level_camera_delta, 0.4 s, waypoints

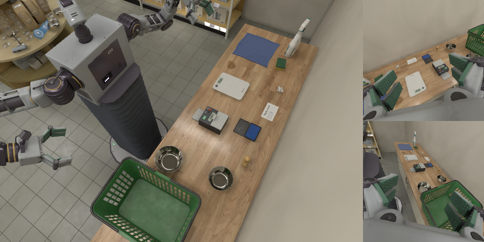R -451 698 293, 76 54 36, 40 5 -91, 112. L 83 689 983, 52 55 -66, -72 -13 -68, 112. Camera 1205, -4 88 48, 100 5 0

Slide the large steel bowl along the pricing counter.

R504501495498499499460 L501501500500500500460
